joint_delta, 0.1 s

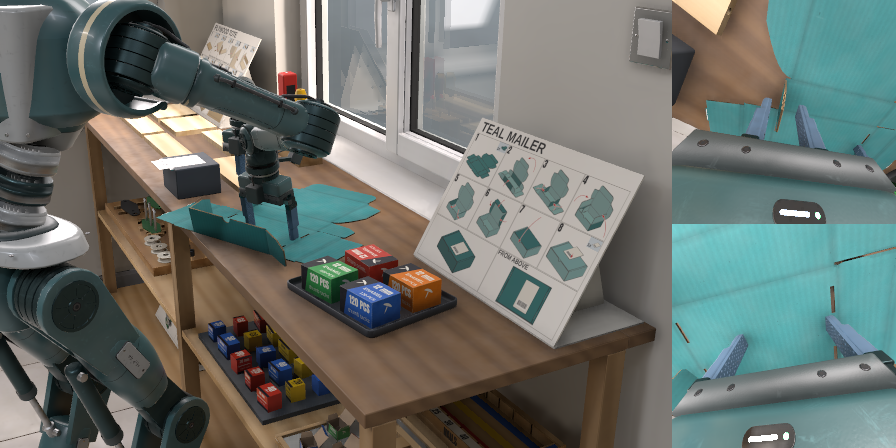R joints 59 32 -89 92 55 -72 66, 461 -131 16, 15 0 -99, -1 -100 0, 110. L joints 82 -2 -118 45 106 -63 44, 561 12 63, 1 -4 -100, -2 -100 4, 35. Torso joints 398. Base. Camera -821 -1225 669, 76 55 -36, 58 -81 -1

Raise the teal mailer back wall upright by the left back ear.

R487493489481496513490501 L494482499465501481488500 T499 B500500500
